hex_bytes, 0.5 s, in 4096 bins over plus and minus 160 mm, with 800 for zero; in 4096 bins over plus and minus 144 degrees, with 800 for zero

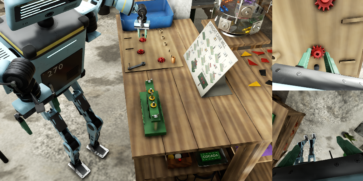R -346 621 491, 0 100 0, -61 0 -79, 110. L 12 951 1538, 1 100 0, -98 1 21, 40. Base. Camera 1012, -3 71 71, 100 4 0

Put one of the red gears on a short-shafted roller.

80080080080080080000075C83E8258017FC7EAA3F800800800
